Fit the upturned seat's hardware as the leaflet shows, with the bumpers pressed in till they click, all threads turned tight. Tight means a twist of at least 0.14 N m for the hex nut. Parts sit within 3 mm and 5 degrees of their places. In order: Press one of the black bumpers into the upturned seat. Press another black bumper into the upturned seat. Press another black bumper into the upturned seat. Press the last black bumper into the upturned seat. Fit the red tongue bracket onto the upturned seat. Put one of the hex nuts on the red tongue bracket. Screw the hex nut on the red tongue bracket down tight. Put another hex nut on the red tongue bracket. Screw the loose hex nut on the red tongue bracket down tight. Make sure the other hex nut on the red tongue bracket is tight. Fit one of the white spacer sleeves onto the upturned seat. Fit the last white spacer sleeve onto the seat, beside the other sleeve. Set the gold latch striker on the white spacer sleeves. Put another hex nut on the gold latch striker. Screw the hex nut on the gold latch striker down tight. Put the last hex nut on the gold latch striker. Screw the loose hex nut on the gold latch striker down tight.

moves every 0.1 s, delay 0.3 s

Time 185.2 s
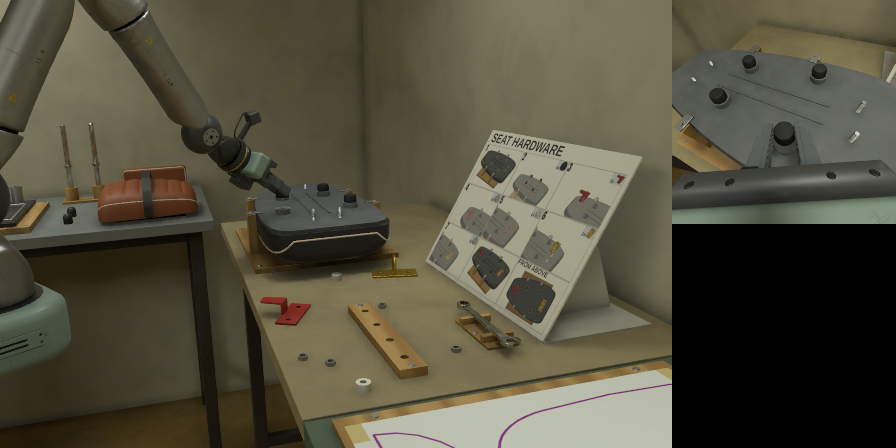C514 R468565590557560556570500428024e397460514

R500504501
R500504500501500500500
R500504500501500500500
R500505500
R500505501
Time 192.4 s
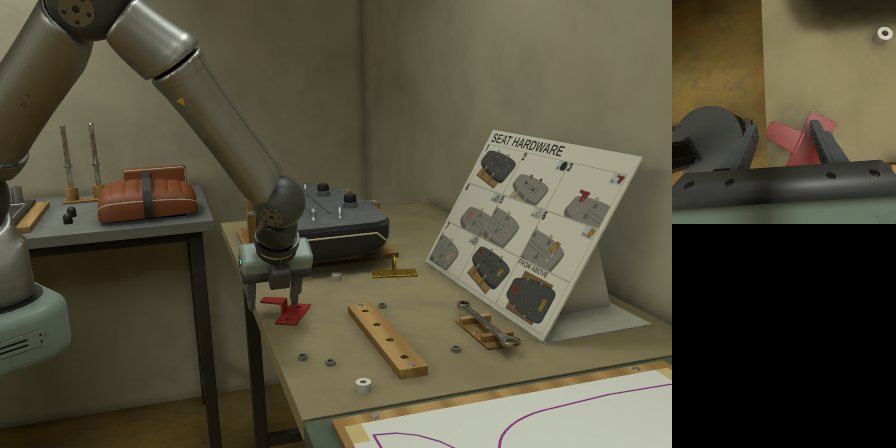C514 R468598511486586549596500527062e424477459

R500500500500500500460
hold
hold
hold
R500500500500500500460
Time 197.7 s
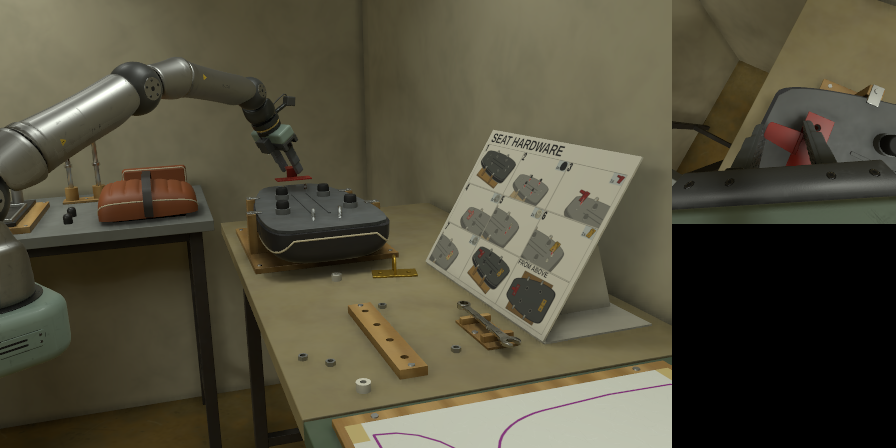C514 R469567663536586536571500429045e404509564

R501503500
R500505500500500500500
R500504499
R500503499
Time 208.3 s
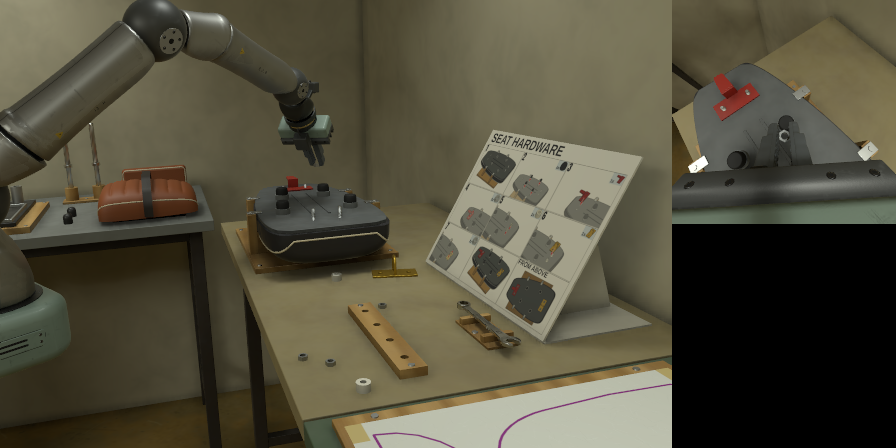C514 R485557631518578561596499472012e428486522

R491524526501495500500
R496518512
R499511503
hold
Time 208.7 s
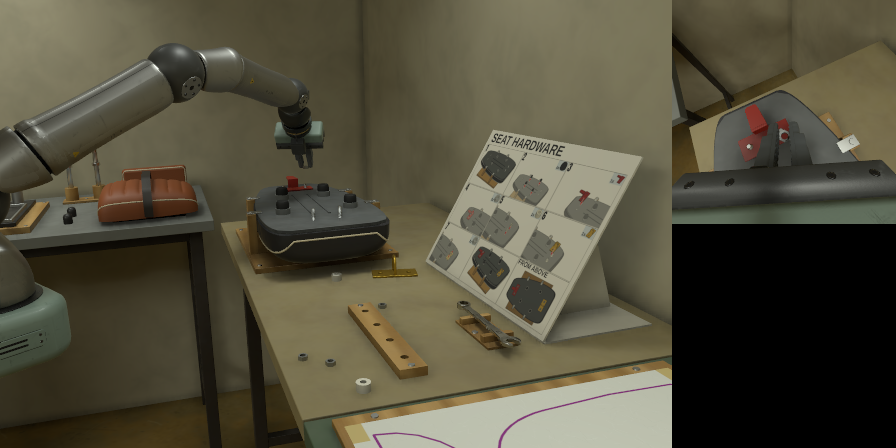C514 R477563654507576565599500489012e430503538

R501501499500499500500
hold
hold
R500500500
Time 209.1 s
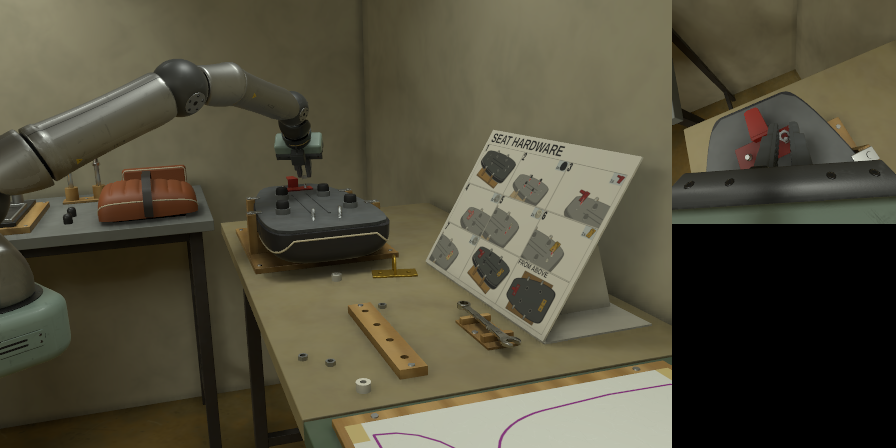C514 R477569657506575565600500491012e430508541

R500502500
R500504500
R500504500
R500504500
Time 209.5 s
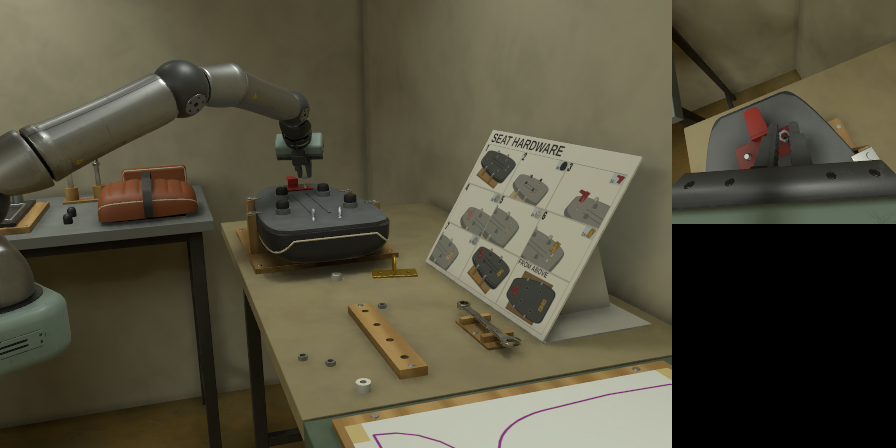C514 R477569657505575565600500492012e430509541

R500504500
R500504500
R500504500
R500504500
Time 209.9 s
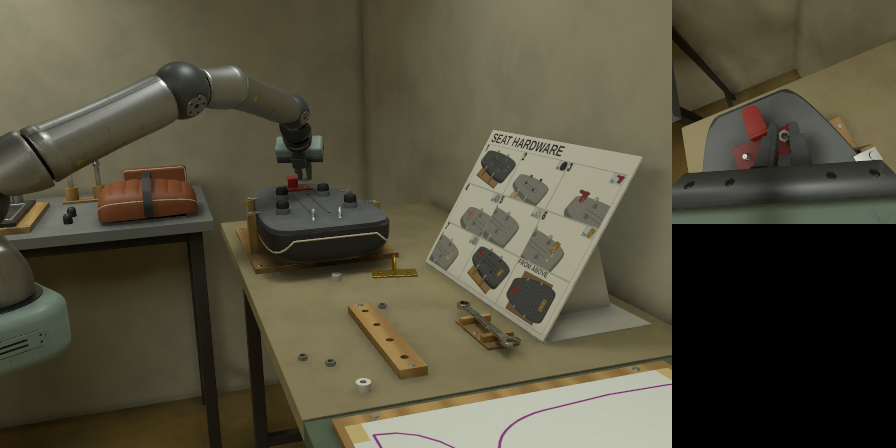C514 R477571657505575565600500492012e430509541

R500504500
R500504500
hold
hold
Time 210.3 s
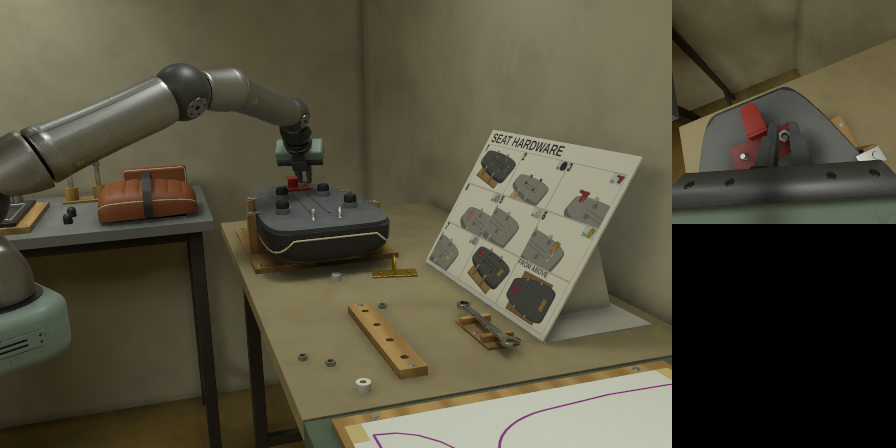C514 R477572657505575565600500492012e431510541

R500501501500509500500
R501501501500519500500
R501502500500527500500
R501502500500533500500
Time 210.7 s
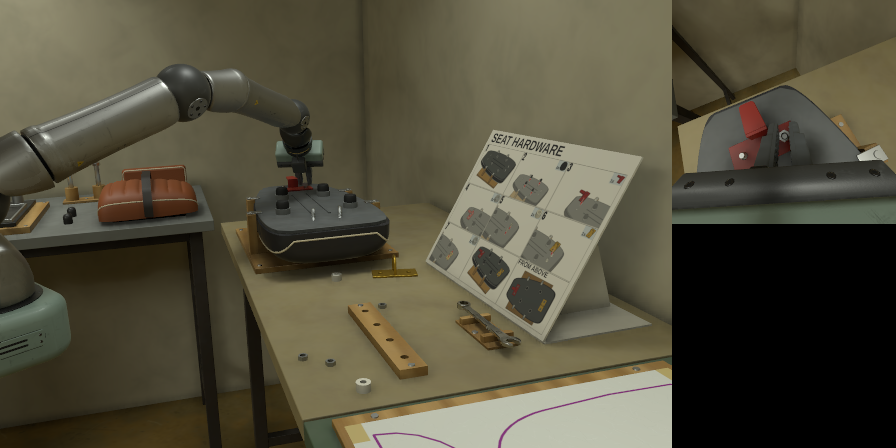C514 R477573657507576565599500490012e431510541

R501502499500536500500
R501502499500535501500
R501501499500529501500
R501501499500522500500
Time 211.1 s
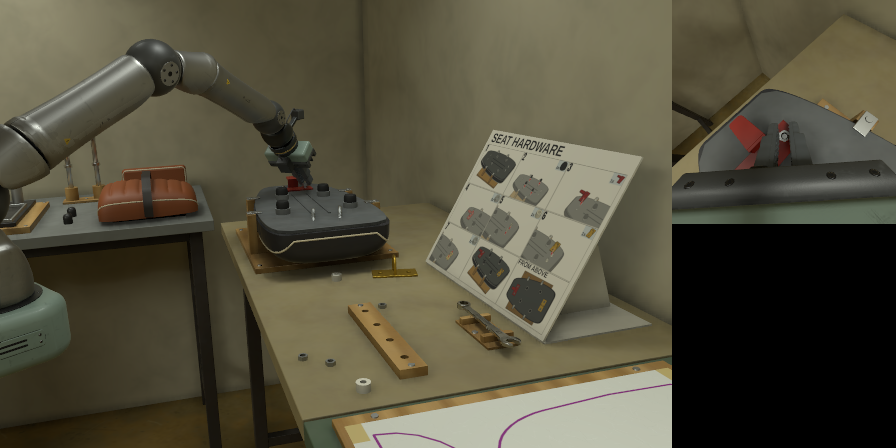C514 R478573657535575556585499448012e417499549

R500500500500513500500
hold
hold
R500500500500500500510
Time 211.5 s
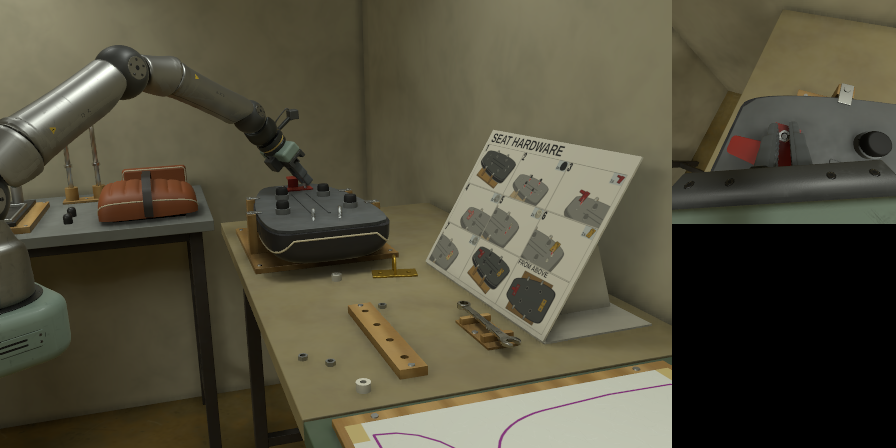C514 R478573657554575538559499419012e398501563

R500500500501500500507
hold
hold
R499501501499498501500
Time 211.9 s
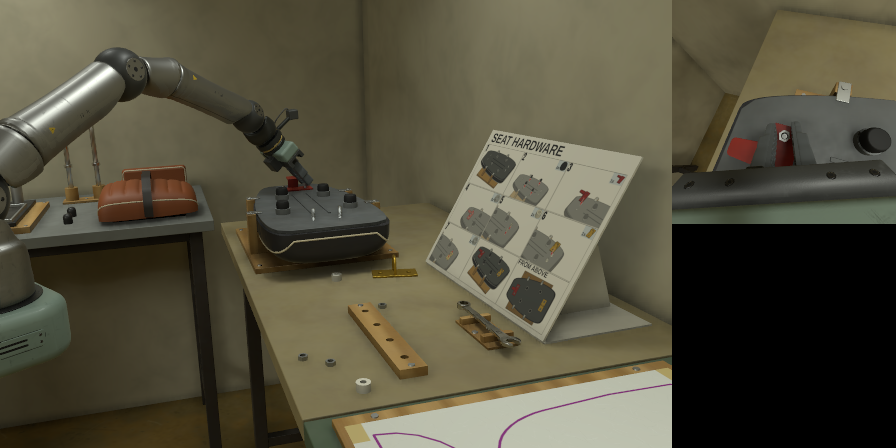C514 R478573656554575537557499418022e397502564

R499501501499489501500
R499502501500479500500
R498502501500471500500
R498500501500465500500
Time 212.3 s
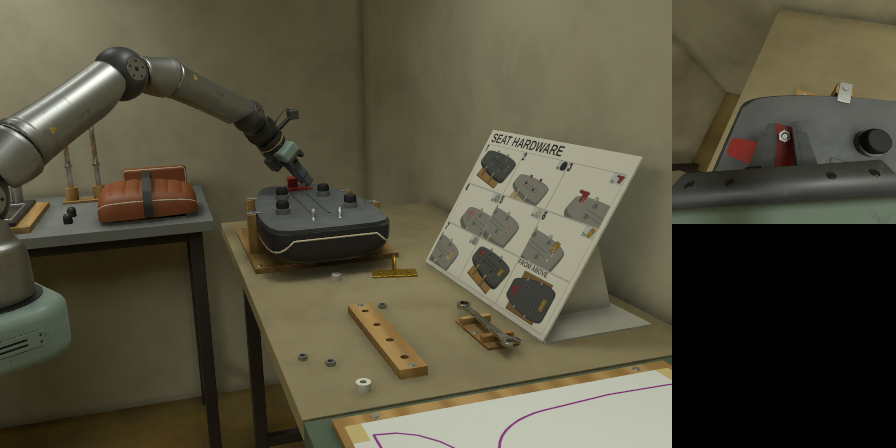C514 R478573657552576539560500420019e398501563

R498500501500461500500
R498499502500460500500
R498498501501463501500
R498498499501469501482
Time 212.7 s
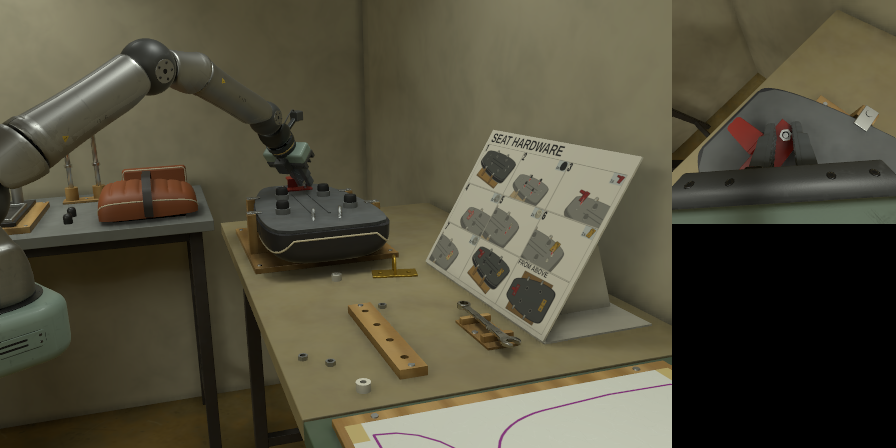C514 R477574657529576558590499456019e414499551

R499500499501480500500
hold
hold
R500501500
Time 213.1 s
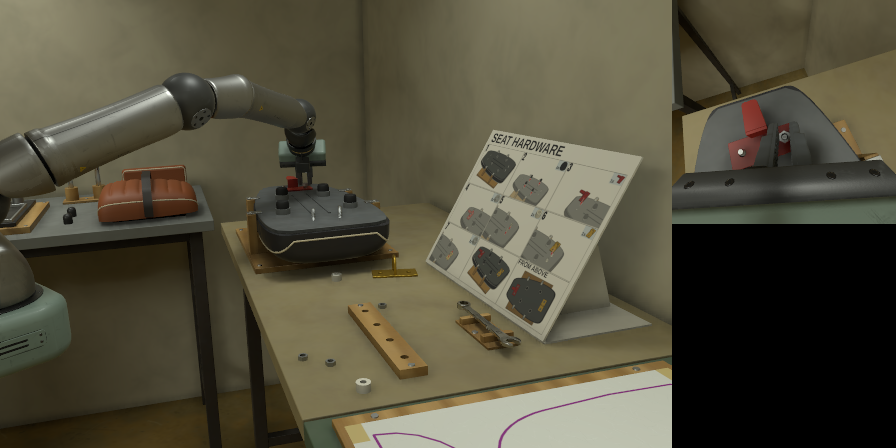C514 R476573657497576565600500505012e432514542

R500501500500505500500
R501501500500514500500
R501501500499523500500
R501502500499530500500
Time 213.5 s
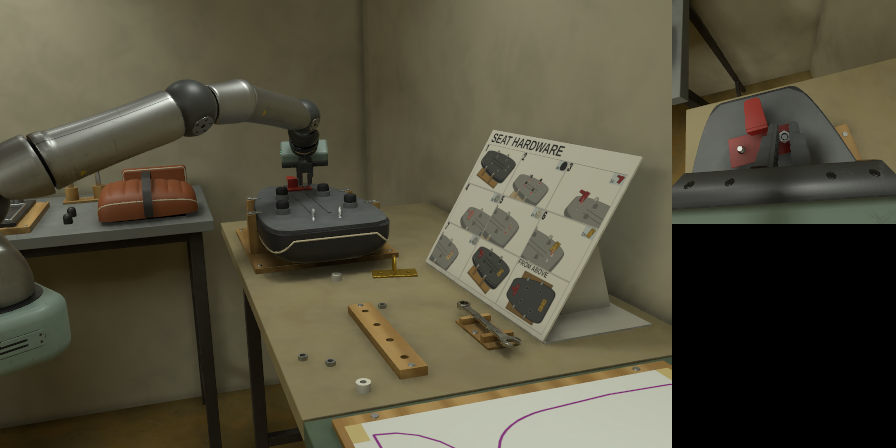C514 R476573657495575566600500507012e433517542

R501502500499534500500
R501503499500535501500
R501503499500536501500
R501502498500535501500
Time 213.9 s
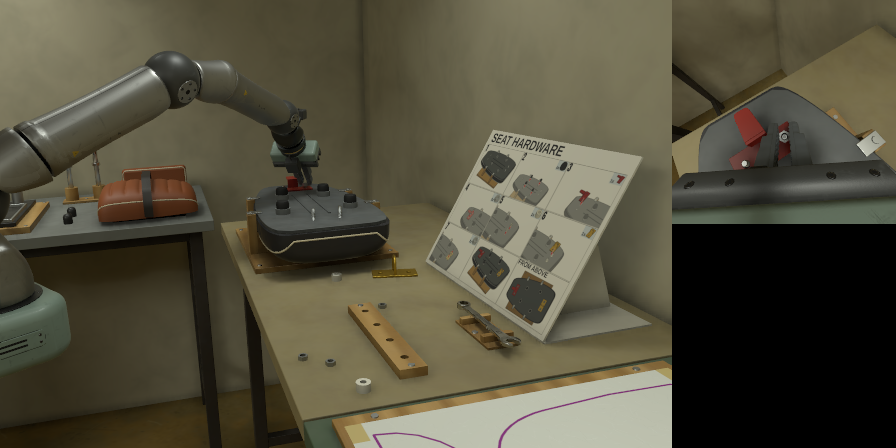C514 R477573657521575562595499469012e426505544

R501502498500531501500
R500501499500525501510
R500501499500516500507
R498500501500506500500
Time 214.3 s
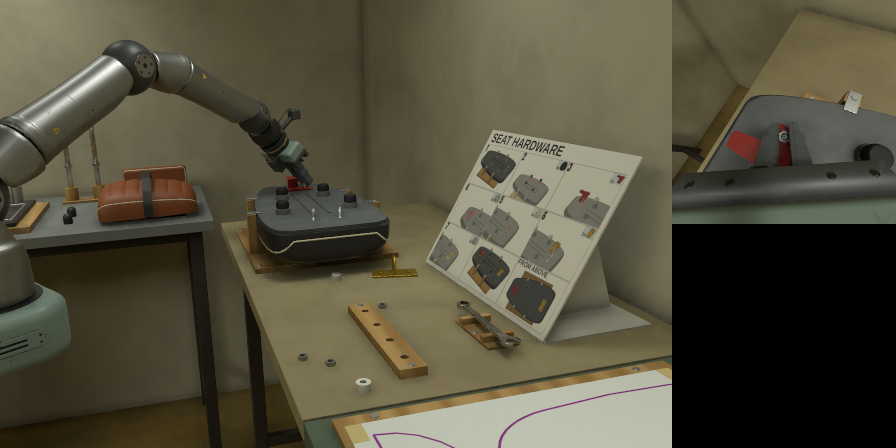C514 R478573657550575543566499425012e403499559

R499500500500495500500
R499501501500483501500
R499501501500473501500
R498501502500466500500
